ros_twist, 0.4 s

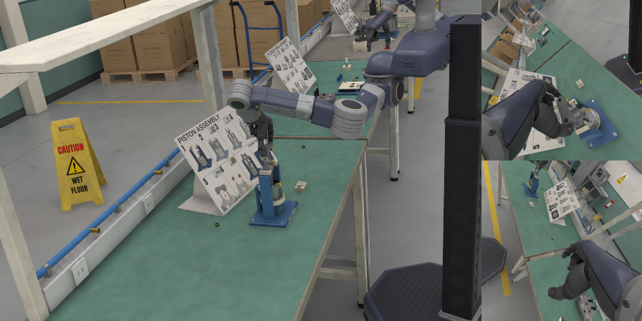R 342 -304 353, 0 0 -100, 50 87 0, 49, tips 15 3 125, 15 90 125, 6 44 74, -10 40 66, -22 39 60. L 329 519 238, 0 0 -100, -31 95 0, 39, tips 15 -10 124, 15 -83 126, 6 -45 63, -10 -43 56, -22 -42 51. Base. Camera -644 1756 874, 61 -69 -39, -78 -61 -13

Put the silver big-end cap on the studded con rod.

right_twist: {linear: {x: 0.000, y: 0.000, z: 0.000}, angular: {x: 0.00, y: 0.00, z: 0.00}}
right_gripper: {position: 0.049}
right_thumb: {thumb_x: 0.000, thumb_y: 0.000, thumb_z: 0.000}
right_index: {index_x: 0.000, index_y: 0.000, index_z: 0.000}
right_middle: {middle_x: 0.000, middle_y: 0.000, middle_z: 0.000}
right_ring: {ring_x: 0.000, ring_y: 0.000, ring_z: 0.000}
right_little: {little_x: 0.000, little_y: 0.000, little_z: 0.000}
left_twist: {linear: {x: 0.002, y: 0.000, z: -0.008}, angular: {x: 0.00, y: -0.03, z: 0.02}}
left_gripper: {position: 0.024}
left_thumb: {thumb_x: 0.000, thumb_y: 0.000, thumb_z: 0.000}
left_index: {index_x: 0.000, index_y: 0.000, index_z: 0.000}
left_middle: {middle_x: 0.000, middle_y: 0.000, middle_z: 0.000}
left_ring: {ring_x: 0.000, ring_y: 0.000, ring_z: 0.000}
left_little: {little_x: 0.000, little_y: 0.000, little_z: 0.000}
cmd_vel: {linear: {x: 0.000, y: 0.000}, angular: {z: 0.000}}
